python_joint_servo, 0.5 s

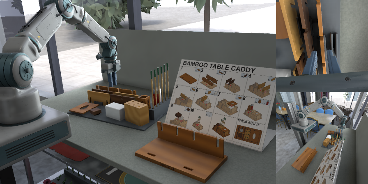R joints -27 58 -16 73 17 52 88, 663 188 909, 0 -1 -100, 99 15 0, 21. Torso joints 597. Base. Camera -325 -913 1345, 69 65 -32, 66 -75 -7
arm.servo_j([-0.464, 1.006, -0.285, 1.273, 0.301, 0.905, 1.544])
arm.gripper.move(0.021)
torso.move(0.597)
base.move(0.000, 0.000, 0.000)

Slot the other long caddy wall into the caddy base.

arm.servo_j([-0.457, 1.058, -0.274, 1.270, 0.312, 0.846, 1.535])
